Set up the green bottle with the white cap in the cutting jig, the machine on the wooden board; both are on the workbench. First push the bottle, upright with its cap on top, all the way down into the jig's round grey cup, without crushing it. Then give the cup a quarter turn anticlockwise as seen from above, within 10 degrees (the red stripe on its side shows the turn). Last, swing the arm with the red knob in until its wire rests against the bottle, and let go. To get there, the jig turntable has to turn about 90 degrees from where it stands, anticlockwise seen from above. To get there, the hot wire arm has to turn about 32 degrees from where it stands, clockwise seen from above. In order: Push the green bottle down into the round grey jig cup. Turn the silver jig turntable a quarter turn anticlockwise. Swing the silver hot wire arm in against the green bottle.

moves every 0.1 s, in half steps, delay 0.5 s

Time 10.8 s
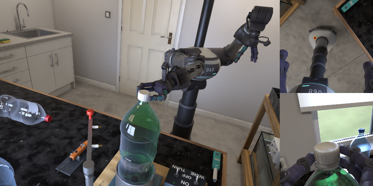C527 R507558357436500423423500564024t500483595i508519596m492517596e561561439 L612550439500600500407500464083t500550596i508451597m492451597e630531486

hold
hold
R498504500500492500500
R496504501500482500500
R496504501500474500500
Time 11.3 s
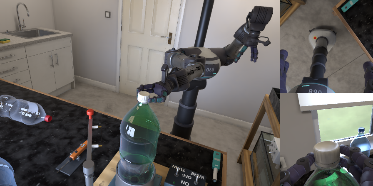C527 R507558357436500423423500564024t500483595i508519596m492517596e561561439 L612550439500600500407500464083t500550596i508451597m492451597e630531486

R494504501502468500500
R497504503502466500500
R497504503500464500500
R496504501500464500500e457472508
R496504501502464500500
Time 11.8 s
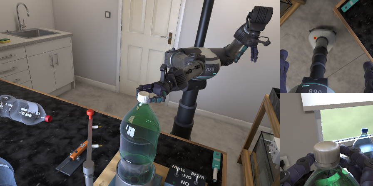C527 R507558357445499416416500555024t500483595i508519596m492517596e561557440 L612550439500600500407500464083t500550596i508451597m492451597e630531486

R496504501502466500500
R496504501500466500500
R496504501500464500500
R494504501502464500500
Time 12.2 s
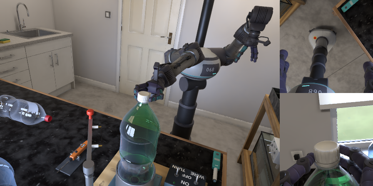C527 R507558358465499406406500535024t500483595i508519596m492517596e553547442 L612550439500600500407500464083t500550596i508451597m492451597e630531486

R494504501502470500500
R496504501502478500500
R498504500500488500500
hold
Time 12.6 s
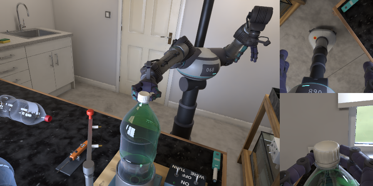C527 R507558358490499401401500510024t500483595i508519596m492517596e543545443 L612550439500600500407500464083t500550596i508451597m492451597e630531486

hold
R498502500t500513496i500488497m500490497
R498498500t500504499i500496499m500496499
R498496500t500499500i500501500m500501500
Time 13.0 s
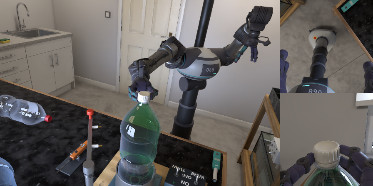C527 R506558358509500400400500491024t500483595i508519596m492517596e536547444 L612550439500600500407500464083t500550596i508451597m492451597e630531486

R500494500
R500496500500508500500i500501500m500501500
R502498501500518500500t500499500i500501500m500501500
R502498501500528500500t500497500i500503500m500503500
R502498500500536500500t500493500i500506500m500507500e551490496
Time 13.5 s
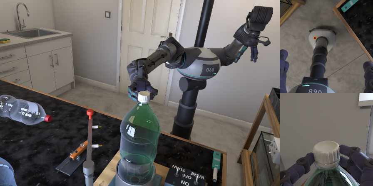C527 R506558358510500400400500490026t500481596i508520596m492517596e536547444 L612550439500600500407500464083t500550596i508451597m492451597e630531486

R502498500500538500500t500494500i500505500
R504500499500538500500i500503500
R504500499500538500500
R504498499500538500500
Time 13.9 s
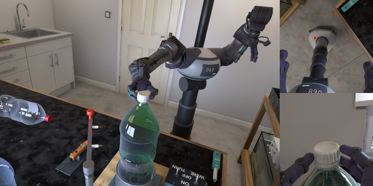C527 R506557358501500400400500499029t500480596i508521596m492519596e540545444 L612550439500600500407500464083t500550596i508451597m492451597e630531486

R504498499500538500500
R504500499500538500500
R504500499500538500500
R504498499498536499500
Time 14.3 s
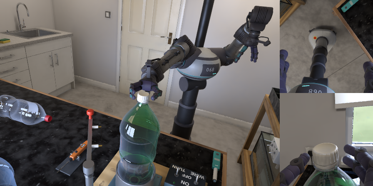C527 R506557358473500404404500527040t500474596i508526596m492525596e551546443 L612550439500600500407500464083t500550596i508451597m492451597e630531486

R506500499498530499500
R506500499500524500500
R502500500500514500500
R499500502500506500500
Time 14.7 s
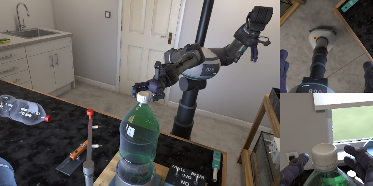C527 R506557358444500417417499556040t500474596i508526596m492525596e560555440 L612550439500600500407500464083t500550596i508451597m492451597e630531486

hold
hold
R500498500t500502500i500498500m500498500
Rt500505500i500495500m500495500
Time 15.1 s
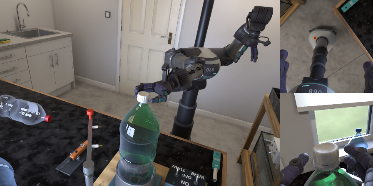C527 R507557357431500428428500569040t500474596i508526596m492525596e560564438 L612550439500600500407500464083t500550596i508451597m492451597e631531486

Rt500509500i500491500m500491500
Rt500505500i500495500m500495500
Rt500505500i500495500m500495500
Rt500501500i500499500m500499500
Rt500508498i500494499m500495499
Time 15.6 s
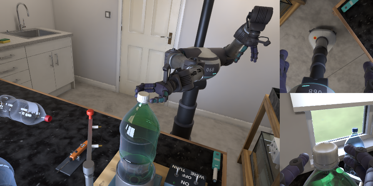C527 R507557357430500429429500570038t500475596i508524597m492524596e560564438 L612550439500600500407500464083t500550596i508451597m492451597e631531486

Rt500514495i500489497m500491497
Rt500518493i500485495m500487496
R500504500t500516494
R500508500500498500500t500517494i500484495m500487496
R499508502500490500500
R497506503500482500500
R492504502500474500500
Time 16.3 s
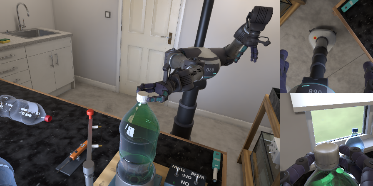C527 R507557357430500429429500570024t500482595i508519597m492517596e560564438 L612550439500600500407500464083t500550596i508451597m492451597e630531486

R492506502502468500500
R495506503502466500500e475438514
R497506503502464500500
R496506501502462500500
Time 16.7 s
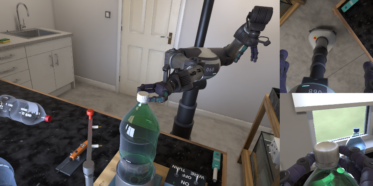C527 R507557358434500425425500566023t500482596i508518596m492516596e562562439 L612550439500600500407500464083t500550596i508451597m492451597e631531486

R496506499500462498500t500518493i500486496m500489497
R494506501500462498500e447478508
R494506501502462500500
R496506499502464500500
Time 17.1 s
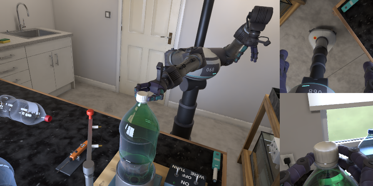C527 R506557358452499412412499548023t500482596i508518596m492515596e557549441 L612550439500600499407500464083t500550596i508451597m492451597e630531486

R494506499502464500500
R494506501502468500500
R494506501502476500500
hold
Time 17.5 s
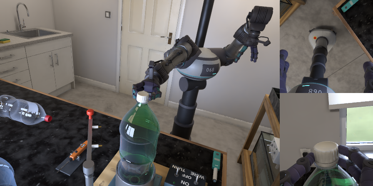C527 R506557358478499402402500522023t500482596i508518596m492515596e545544444 L612550439500600500407500464083t500550596i508451597m492451597e631531486

R498506500502496500500
hold
hold
R498504499500500500500t500513495i500489497m500491497
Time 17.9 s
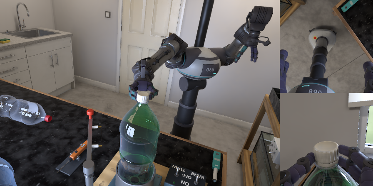C527 R506557358502500400400500498023t500483596i508518597m492515596e536545445 L612550439500600500407500464083t500550596i508451597m492451597e631531486

R498502499t500505499i500496499m500497499
Rt500499500i500501500m500501500
R498500500
R498498500i500501500m500501500
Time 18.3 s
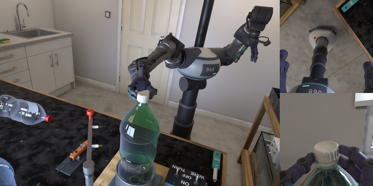C527 R506557358506500400400500494023t500483596i508518597m492516596e535545445 L612550439500600500407500464083t500550596i508451597m492451597e631531486

R499496504t500500499i500501500m500501500
R496498526t500498500i500503500m500503500
R489500550502500500500t500493500i500506500m500507500
R475508569506502501500t500492500i500507500m500509500
R461518581511504502500t500494500i500505500e500464527
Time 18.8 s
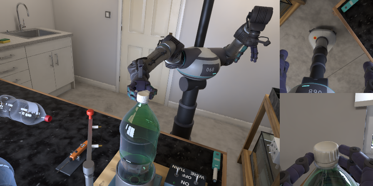C527 R506557358506500400400500494027t500480596i508520597m492517596e535545445 L612550439500600500407500464083t500550596i508451597m492451597e631531486

R451530579513506501500
R443536571514508499500
R437542564516508498500
R436548558516508500500
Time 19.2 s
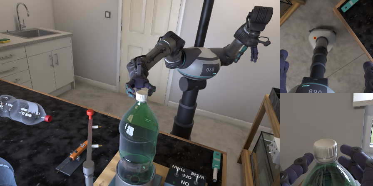C527 R504557365506501400400500494034t500477596i508523597m492521596e536538449 L612550439500600500407500464083t500550596i508451597m492451597e631531486

R434552550516508500500
R430556543516508500500
R430562533518510500500
R431564522518510498500
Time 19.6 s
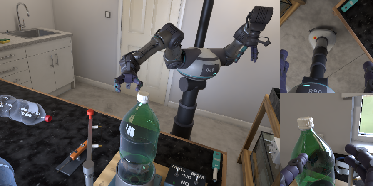C527 R492564381500511401400500500043t500473596i508527597m492526596e532535453 L612550439500600500407500464083t500550596i508451597m492451597e630531486

R439564504514510499500
R452560489510508500500
R469544483506506501500
R486526483
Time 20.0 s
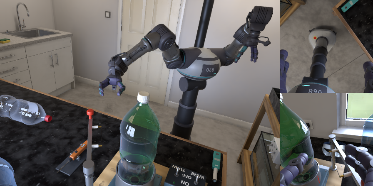C527 R476578392494525403400500507043t500472596i508527597m492527596e523540454 L612550439500600500407500464083t500550596i508451597m492451597e630531486

R495510489
hold
hold
hold
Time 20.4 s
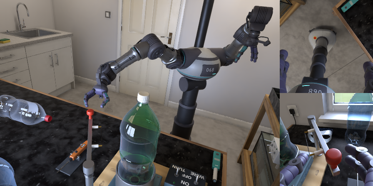C527 R465591391488533406401500512043t500472596i508527597m492527596e515551453 L612550439500600500407500464083t500550596i508451597m492451597e630531486

Rt500504500i500497500m500497500
Rt500507500i500493500m500493500
Rt500510500i500490500m500490500
Rt500511500i500489500m500489500
